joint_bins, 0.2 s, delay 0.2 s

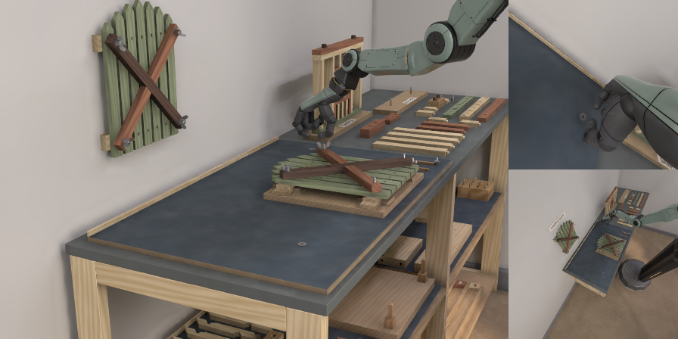R joints 30 34 47 21 -49 -36, 716 -284 43, 0 0 -100, 100 -5 0, 12, tips 22 34 129, 23 79 131, 8 52 90, -14 49 79. Torso joints 802. Base. Camera -33 1626 580, 43 -86 -29, -90 -44 -2

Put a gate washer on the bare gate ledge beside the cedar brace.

127 131 116 131 137 125 27 128 128 128 128 128 128 128 128 128 128 128 128 128 128 128 128
